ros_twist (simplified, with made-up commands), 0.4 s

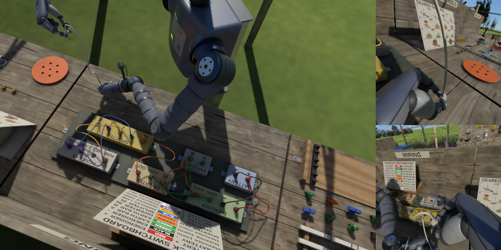R 517 -181 400, -51 44 -74, 65 76 0, 3, tips 15 34 124, 16 59 126, 6 45 62, -10 43 56, -22 42 50. L 469 -149 56, 32 -70 -64, -93 -35 -8, 1, tips 18 -35 124, 16 -58 125, 6 -44 64, -10 -40 57, -21 -41 52. Base. Camera 378 626 1081, -23 -37 -90, -93 36 9

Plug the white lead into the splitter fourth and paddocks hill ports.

right_twist: {linear: {x: 0.002, y: 0.010, z: 0.027}, angular: {x: 0.00, y: 0.00, z: -0.04}}
right_gripper: {position: 0.000}
right_thumb: {thumb_x: 0.000, thumb_y: 0.000, thumb_z: 0.000}
right_index: {index_x: 0.000, index_y: 0.000, index_z: 0.000}
right_middle: {middle_x: 0.000, middle_y: 0.000, middle_z: 0.000}
right_ring: {ring_x: 0.000, ring_y: 0.000, ring_z: 0.000}
right_little: {little_x: 0.000, little_y: 0.000, little_z: 0.000}
left_twist: {linear: {x: 0.006, y: 0.016, z: 0.045}, angular: {x: 0.00, y: 0.00, z: 0.00}}
left_gripper: {position: 0.000}
left_thumb: {thumb_x: -0.003, thumb_y: -0.001, thumb_z: -0.002}
left_index: {index_x: 0.000, index_y: 0.000, index_z: 0.000}
left_middle: {middle_x: 0.000, middle_y: -0.003, middle_z: -0.004}
left_ring: {ring_x: -0.001, ring_y: -0.006, ring_z: -0.003}
left_little: {little_x: -0.001, little_y: -0.002, little_z: -0.004}
cmd_vel: {linear: {x: 0.000, y: 0.000}, angular: {z: 0.000}}
